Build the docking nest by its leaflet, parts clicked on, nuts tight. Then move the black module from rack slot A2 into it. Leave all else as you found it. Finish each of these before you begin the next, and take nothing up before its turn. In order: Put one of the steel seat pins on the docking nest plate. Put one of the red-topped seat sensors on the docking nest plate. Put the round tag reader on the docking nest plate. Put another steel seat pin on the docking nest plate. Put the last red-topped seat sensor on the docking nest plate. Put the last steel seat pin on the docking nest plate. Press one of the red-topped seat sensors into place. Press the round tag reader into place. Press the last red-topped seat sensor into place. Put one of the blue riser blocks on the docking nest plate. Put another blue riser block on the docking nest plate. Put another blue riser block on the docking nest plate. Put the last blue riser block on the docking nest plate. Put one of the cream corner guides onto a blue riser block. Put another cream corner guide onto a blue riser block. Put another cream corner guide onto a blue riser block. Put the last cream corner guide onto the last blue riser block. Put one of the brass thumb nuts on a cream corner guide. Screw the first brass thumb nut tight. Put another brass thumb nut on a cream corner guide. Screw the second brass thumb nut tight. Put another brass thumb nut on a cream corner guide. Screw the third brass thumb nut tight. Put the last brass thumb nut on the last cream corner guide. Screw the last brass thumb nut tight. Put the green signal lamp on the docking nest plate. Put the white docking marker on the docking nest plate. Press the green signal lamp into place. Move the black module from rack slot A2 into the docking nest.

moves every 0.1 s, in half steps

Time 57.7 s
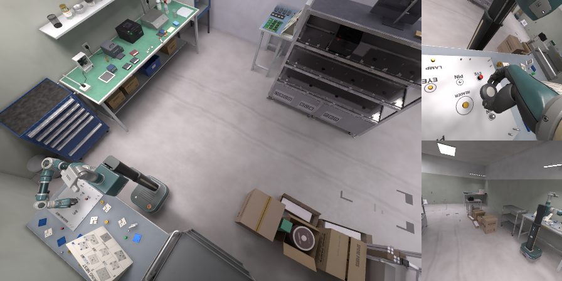C566 R196910277501600499597499525042t515517625i524573626m506574626r490543556l478541551e177848346

R439566517
R472570510
R495554503
R503526500
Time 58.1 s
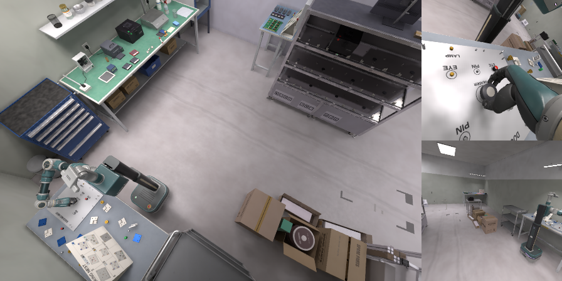C566 R187923280501600500597499526042t515517625i524573626m506574626r490543556l478541551e177851344

R504506501
hold
hold
R501504501
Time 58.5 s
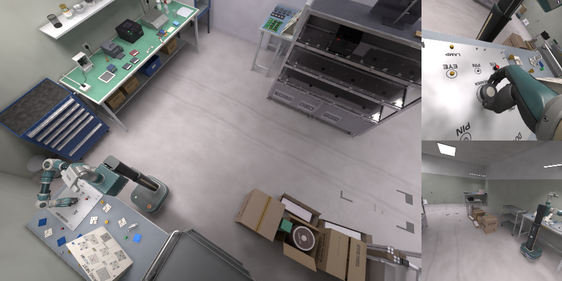C566 R187924280500600500597500526042t515517625i524573626m506574626r490543556l478541551e177851344

R503508500499500499500
R503510500
R503512500
R501512501
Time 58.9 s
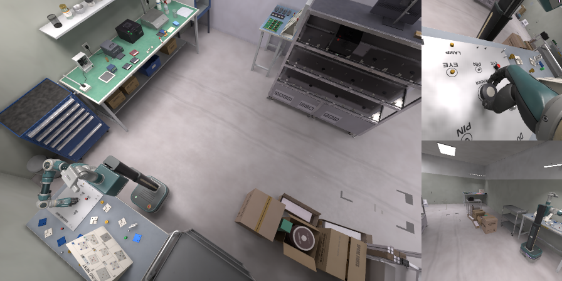C566 R187926280501600499597499526042t515517625i524573626m506574626r490543556l478541551e177852344

R503512503
hold
hold
R501502501
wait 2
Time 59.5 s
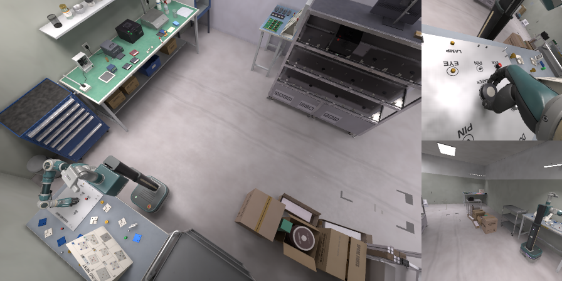C566 R187927280501600499597499526044t515516625i524574626m506575626r490543556l478541551e177852344

Rt500507499i499497499m500497499
Rt500501500i500500501m500499500
Rt500499500i500501500m500501500
R503500500t500498500i500501500m500502500
Rt500498500i500502499m500502500
Rt500497500i500503500m500503500
Rt500493500i500509500m500508500r500498504l500499502
Rt500491500i500511500m500510500r500499503l501498505
